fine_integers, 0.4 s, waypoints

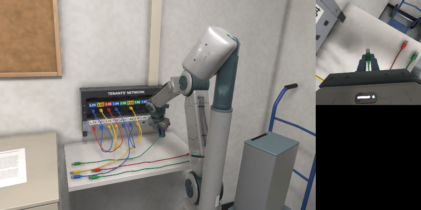R 545 -201 96, 15 -40 -91, -94 -35 0, 13. Base. Camera -416 627 660, 74 -61 -30, -62 -78 5
54476,-20081,9557,23364,-16288,5171,1276,0,0,0

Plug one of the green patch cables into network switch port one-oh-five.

59116,-17344,13288,27488,-10236,6112,0,-3,0,-6
